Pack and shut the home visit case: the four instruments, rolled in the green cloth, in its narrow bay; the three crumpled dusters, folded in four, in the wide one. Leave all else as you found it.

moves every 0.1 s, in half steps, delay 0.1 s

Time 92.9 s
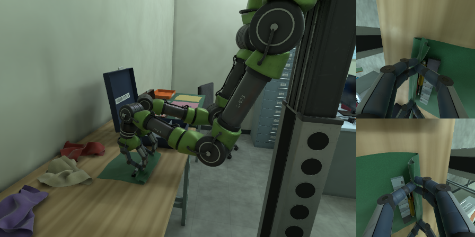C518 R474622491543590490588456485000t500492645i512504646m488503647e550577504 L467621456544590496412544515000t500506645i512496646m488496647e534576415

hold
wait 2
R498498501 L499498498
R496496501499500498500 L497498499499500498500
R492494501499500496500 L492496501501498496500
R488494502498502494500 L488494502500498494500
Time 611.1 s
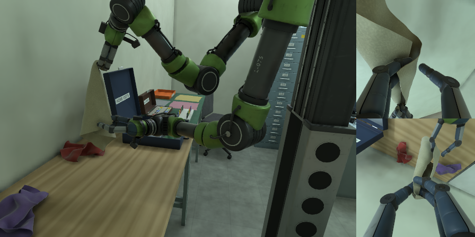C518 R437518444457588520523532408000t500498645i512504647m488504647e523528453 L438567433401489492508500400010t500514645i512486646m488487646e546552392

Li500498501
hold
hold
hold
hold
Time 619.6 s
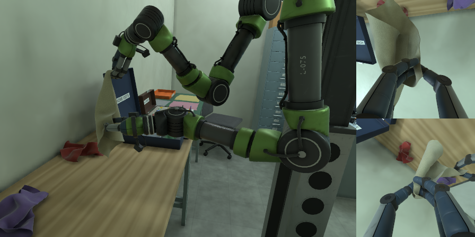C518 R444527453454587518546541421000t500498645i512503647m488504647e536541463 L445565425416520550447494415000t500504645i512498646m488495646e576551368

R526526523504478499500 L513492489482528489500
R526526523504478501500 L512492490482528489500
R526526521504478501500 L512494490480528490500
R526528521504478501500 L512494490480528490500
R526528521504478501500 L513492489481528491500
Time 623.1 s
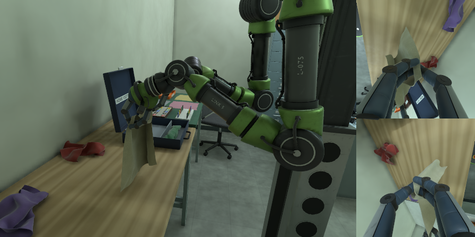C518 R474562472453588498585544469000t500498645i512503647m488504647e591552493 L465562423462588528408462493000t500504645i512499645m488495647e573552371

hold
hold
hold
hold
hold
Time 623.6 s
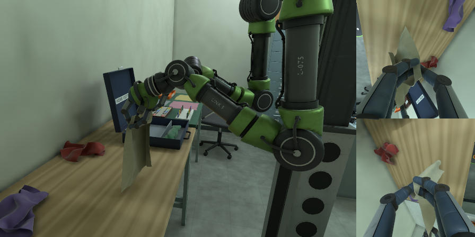C518 R473562472453588498585544469000t500498645i512503647m488504647e591552493 L465562423462588528408462493000t500504645i512499645m488495647e573552371

hold
hold
hold
hold
hold
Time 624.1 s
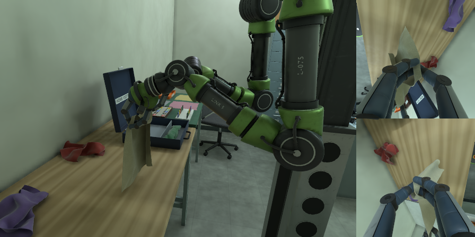C518 R473562472453588498585544469000t500498645i512503647m488504647e591552493 L465562423462588528408462493000t500504645i512499645m488495647e573552371

hold
hold
hold
hold
hold
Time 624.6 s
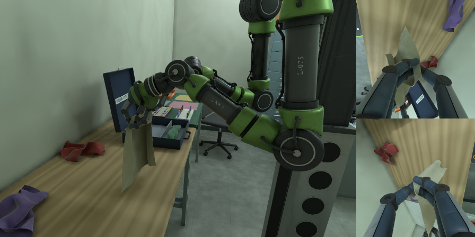C518 R473562472453588498585544469000t500498645i512503647m488504647e591552493 L465562423462588528408462493000t500504645i512499645m488495647e573552371

hold
hold
hold
hold
hold
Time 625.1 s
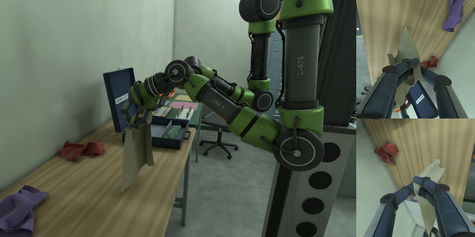C518 R473562472453588498585544469000t500498645i512503647m488504647e591552493 L465562423462588528408462493000t500504645i512499645m488495647e573552371

hold
hold
hold
hold
R502498499502498499500
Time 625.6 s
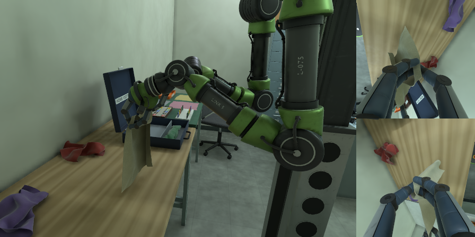C518 R473562472453588498585544469000t500498645i512503647m488504647e591552493 L465562423462588528408462493000t500504645i512499645m488495647e573552371

R503498501506500498500 L503498497
R503498501510502497500 L503498497497500499500
R503498503515504495500 L503496495
R503496503518504492500 L500496494496500499500
R501494504522504491500 L500494494
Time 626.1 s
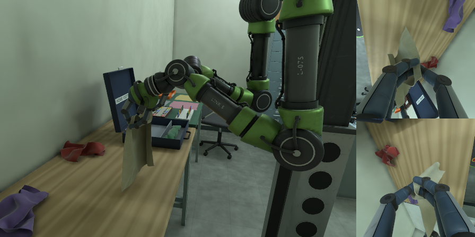C518 R474562473455589503585544471000t500498645i512503647m488504647e589553493 L465562423462588528408463493000t500504645i512499645m488495647e573552371

R501494504522506491500 L499494492496500501500
R502494506524506490500 L501494491496502501500
R502494506524506490500 L501496491496502499500
R504496505524506490500 L501496491496502499500
R503496503524506490500 L502496493496500499500
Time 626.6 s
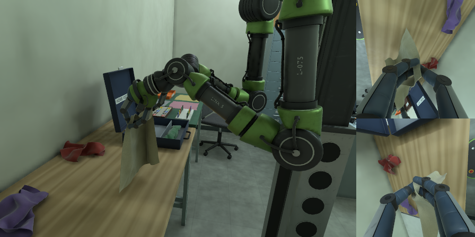C518 R474561474462590521587542475000t500498645i512503647m488504647e582553491 L465561421462589525407462495000t500504645i512499645m488495647e573552371

R504496505525506492500 L502496493496500499500
R502496506525506492500 L502496493496500499500
R502496506521506493500 L500496494
R503496503517504495500 L501496496496500501500
R503498501511502496500 L501496497
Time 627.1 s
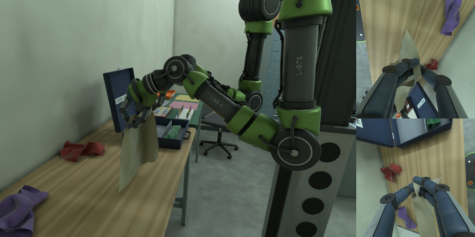C518 R474561476468588535588541477000t500498645i512503647m488504647e578554489 L465561420463590523407463496000t500504645i512499645m488495647e572552372

hold
R503498501 L504498499
hold
hold
hold
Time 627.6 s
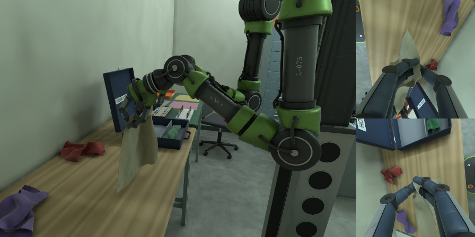C518 R474561476469587539589541479000t500498645i512503647m488504647e576554488 L465561420462590522408462496000t500504645i512499645m488495647e572552372

hold
hold
hold
hold
hold
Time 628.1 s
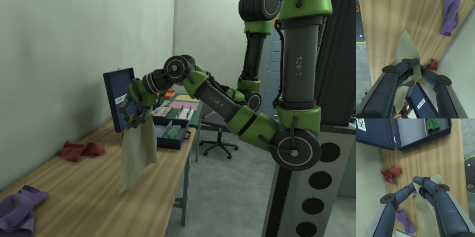C518 R474561476469587539589541479000t500498645i512503647m488504647e576554488 L465561420462590522407462496000t500504645i512499645m488495647e572552372

hold
hold
hold
hold
hold
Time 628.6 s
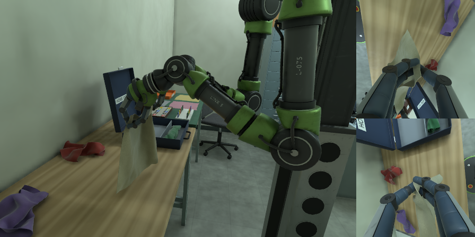C518 R474561476469587539589541479000t500498645i512503647m488504647e576554488 L465561420462590522407462496000t500504645i512499645m488495647e572552372

hold
hold
hold
hold
hold
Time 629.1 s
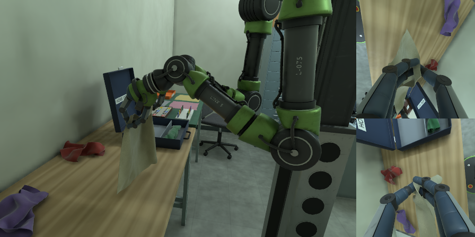C518 R474561476469587539589541479000t500498645i512503647m488504647e576554488 L465561420462590522408462496000t500504645i512499645m488495647e572552372

hold
hold
hold
hold
hold
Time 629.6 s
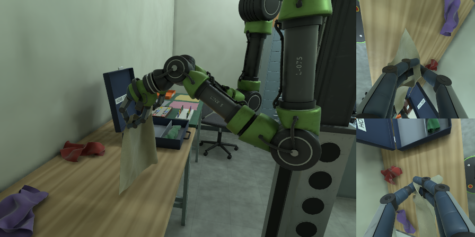C518 R474561476469587539589541479000t500498645i512503647m488504647e576554488 L465561420462590522408462496000t500504645i512499645m488495647e572552372

hold
hold
hold
hold
hold
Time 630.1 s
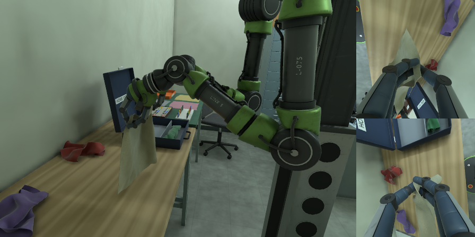C518 R474561476469587539589541479000t500498645i512503647m488504647e576554488 L465561420462590522408462496000t500504645i512499645m488495647e572552372

hold
hold
hold
hold
R508500499 L506500498
R515502500499500498500 L512500498499502498500
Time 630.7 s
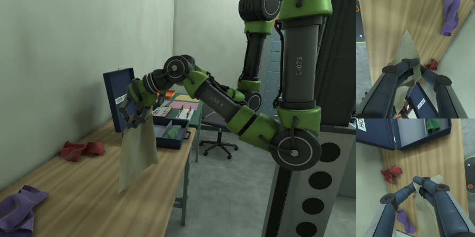C518 R474561476469587539589541479000t500498645i512503647m488504647e576554488 L465561420462590522408462496000t500504645i512499645m488495647e572552372

R525504498499500496500 L523502495497502497500
R535504497498500494500 L536504493496504495500
R545506496499500492500 L545506490494504495500
R551506496499500490500 L551508488494504494500
R556510497498500488500 L555510487494504494500
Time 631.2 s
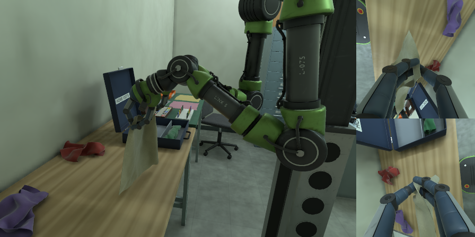C518 R478562475471588538590539478000t500498645i512503647m488504647e579554490 L469561418465591522407464498000t500504645i512499645m488495647e575551370

R552512498496500489500 L551512488493504492500
R542518499496500489500 L541518489493504492500
R527524500496500489500 L527524493494504489500
R507532502498502486500 L508532498496502489500
R490540503498502486500 L490540501498502486500
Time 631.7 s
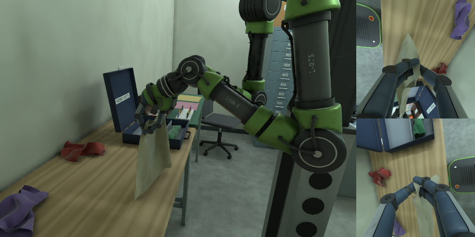C518 R488565475478591536592531478000t500498645i512503647m488504647e584553493 L478564416470594519405469502000t500504645i512499645m488495646e581549366

R477542505498500486500 L476544503500500487500
R468544504496500489500 L466544505500500487500
R462542506496500489500 L463542508498500488500
R460540506497500490500 L460540506499500490500
R458538507497500490500 L460538506499500490500
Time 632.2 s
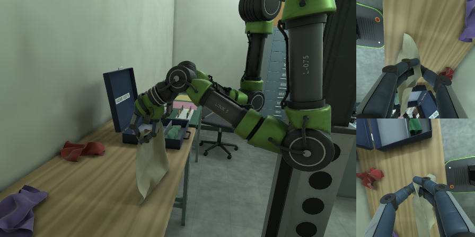C518 R483574476488593534595521476000t500498645i512503647m488504647e578554489 L473574417480596518402479503000t500504645i512499645m488495646e574552371

R459538509497498490500 L460538506499500490500
R460538506498500492500 L458536507499500492500
R459538509498500492500 L458538507499500492500
R458536507498500494500 L458536507500500494500
R456536508498500494500 L456536508500500494500
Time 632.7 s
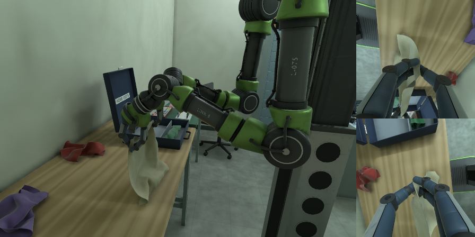C518 R475581477493594533596515476000t500498645i512503647m488504647e573554487 L465581418485597518401485503000t500504645i512499645m488495646e567553375

R456534506499498496500 L456534508
R456534508501500496500 L456534508499500496500
R456534508499500496500 L456534508499500496500
R456534508499500496500 L456534508499500496500
R456534508 L454534508501500496500
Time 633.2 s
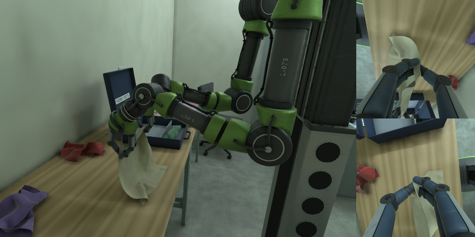C518 R466589479497595532597511476000t500498645i512503647m488504647e565553484 L456589420489598517401489503000t500504645i512499645m488496646e559554379

R454532508499498496500 L454532508
R454530508 L454530508501500497500
R452528509 L454528508499500498500
R452528509499500498500 L452526509499500498500
R452526509 L452526507499500498500
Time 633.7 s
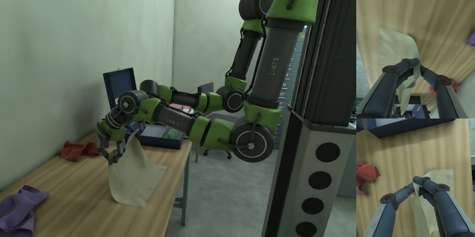C518 R456596480499595532597508477000t500498645i512503647m488504647e556551482 L446596421492598518400491503000t500504645i512499646m488496646e549553382

R451526509499500498500 L450526508499500498500
R452526509499500498500 L450526508499500498500
R450526508499500498500 L451526509499500498500
R450524508499500498500 L451524509499500498500
R451522509 L451524509
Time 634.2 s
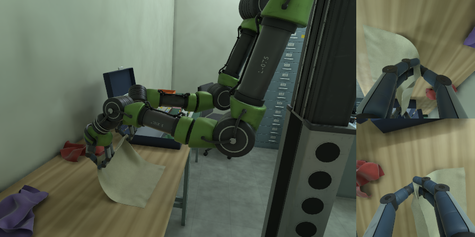C518 R446601482501595531597506476000t500498645i512503647m488504647e546548481 L436601423494598517400494503000t500504645i512499646m488496646e539552386

R451522509 L449522510
R451520509 L450520508500500500500
R448518508 L450518508
R452516509 L452514507
R458512507 L456512508500500500500
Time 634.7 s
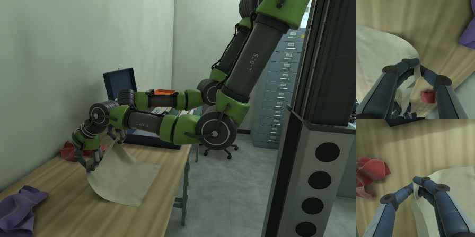C518 R435606484502595531597506476000t500498645i512503647m488504647e536544480 L425606425495598517400495503000t500504645i512499646m488496646e529549389

R468510506 L468508506
R478506503 L478506505
hold
hold
hold
